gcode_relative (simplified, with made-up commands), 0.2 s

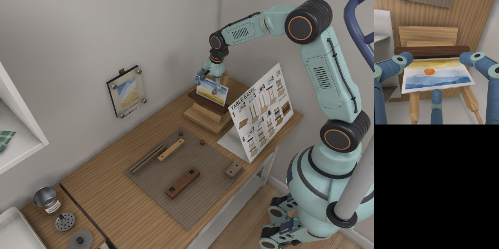R 530 -171 1041, 19 -5 -98, 74 -65 17, 76, tips 0 -47 147, 40 23 147, -40 23 147. Base. Camera 185 776 1862, 30 -61 -73, -91 -42 -2

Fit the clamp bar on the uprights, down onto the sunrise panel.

G91 G1 X-3.2 Y44.2 Z-12.3 A-1.6 B-5.6 C2.6 S78.6
